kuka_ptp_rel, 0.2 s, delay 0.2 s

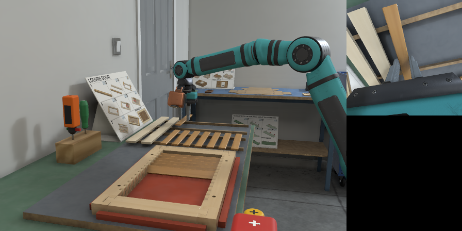R joints 36 23 79 0 77 -114, 731 -491 65, 1 -1 -100, -98 21 -1, 25. Camera 662 1038 387, 8 -98 -20, -100 -8 0

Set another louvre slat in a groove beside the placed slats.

PTP_REL {A1 -3.78, A2 -3.22, A3 4.64, A4 -3.17, A5 -3.74, A6 11.49}
GRIP(0.0)
